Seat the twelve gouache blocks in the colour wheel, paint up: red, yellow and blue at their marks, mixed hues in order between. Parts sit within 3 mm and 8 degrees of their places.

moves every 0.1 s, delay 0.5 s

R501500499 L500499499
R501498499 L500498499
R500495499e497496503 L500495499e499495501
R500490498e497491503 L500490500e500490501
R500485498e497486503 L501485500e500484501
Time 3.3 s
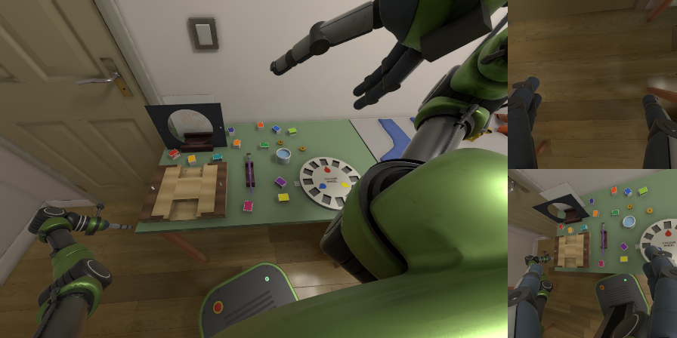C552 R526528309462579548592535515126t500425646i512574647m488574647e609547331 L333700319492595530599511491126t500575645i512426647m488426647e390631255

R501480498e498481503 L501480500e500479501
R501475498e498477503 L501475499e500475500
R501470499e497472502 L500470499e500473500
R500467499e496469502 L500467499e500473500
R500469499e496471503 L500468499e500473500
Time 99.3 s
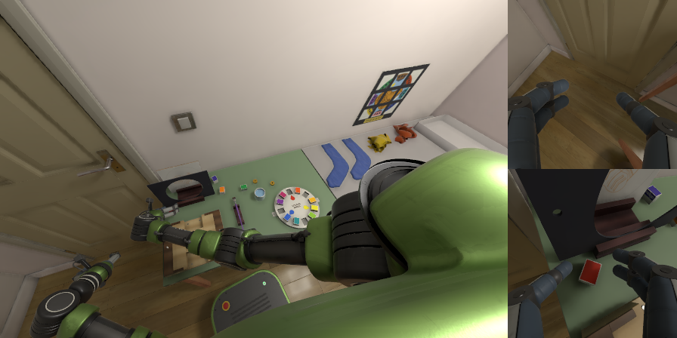C552 R397694339519571568597476497051t500465645i512534647m488534647e487637279 L354683276440571537567519572061t500540646i512462647m488462647e456658213

R501514499t500512500i500488500m500488500
R501509499t500503499i500498499m500498499
Rt500505499i500496499m500496499
Rt500501500i500499500m500499500
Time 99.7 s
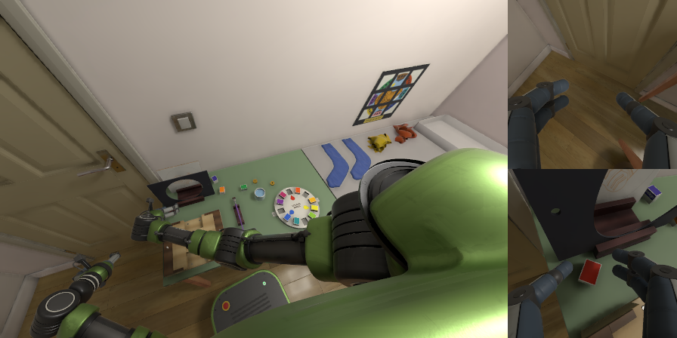C552 R398696339519571568597476497044t500469645i512530647m488530647e487637279 L354683276440571537567519572061t500540646i512462647m488462647e456658213

Rt500504500i500497500m500497500
Rt500504499i500496499m500496499
Rt500504499m500495499
Rt500504499
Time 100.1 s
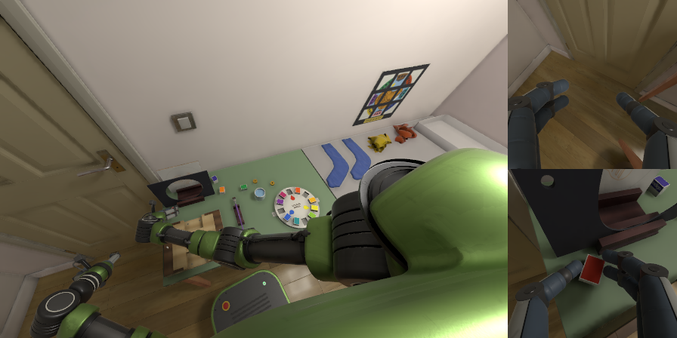C552 R398700339519571568597477497025t500479645i512521646m488521646e486636279 L355683276440571537567519572061t500540646i512462647m488462647e456658213

hold
R501496500m500495499
R501489500i500499500
R505479499500501500500m500494498
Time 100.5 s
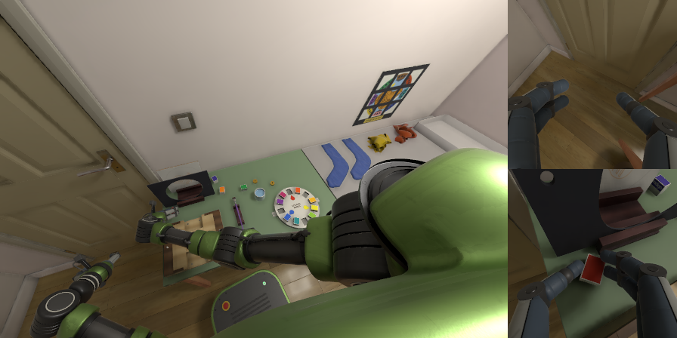C552 R398700339518571568597477497020t500481645i512517645m488520646e486636279 L355683276440571537567519572061t500540646i512462647m488462647e456658213

R511470496500502500500
R523469492500503500500
R536473488500505500500
R550482484500507500500
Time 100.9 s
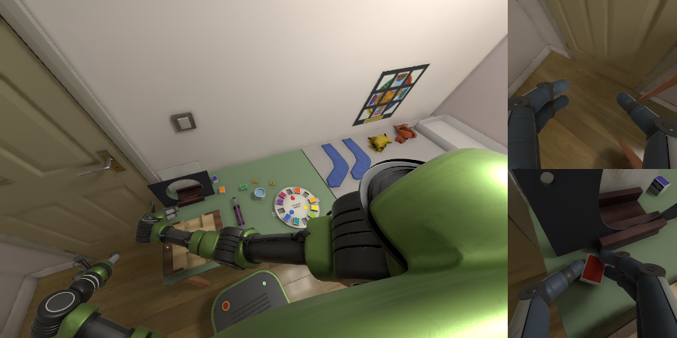C552 R398699339518571568597477497019t500482645i512516645m488520647e486636279 L355683276440571537567519572061t500540646i512462647m488462647e456658213

R560490483500509500500
R565496483500511499500
R568499485501512499500
R569500489501512499500
